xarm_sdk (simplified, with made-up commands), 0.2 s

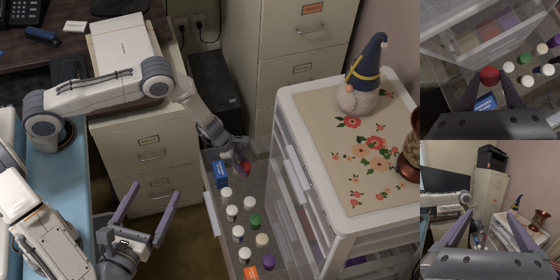R 557 -232 1153, 52 85 -7, 85 -51 11, 80. L 847 140 577, 43 -18 -88, -37 -93 0, 43. Camera 604 -726 1989, 9 58 -81, 98 -20 -4
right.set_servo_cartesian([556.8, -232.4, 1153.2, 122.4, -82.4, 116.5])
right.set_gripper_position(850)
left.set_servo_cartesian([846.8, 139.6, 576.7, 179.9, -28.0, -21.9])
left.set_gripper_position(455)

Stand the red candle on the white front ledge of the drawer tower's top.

right.set_servo_cartesian([557.0, -232.4, 1178.5, 122.1, -82.4, 116.8])
left.set_servo_cartesian([846.9, 139.5, 601.5, 179.9, -28.1, -21.8])
left.set_gripper_position(349)
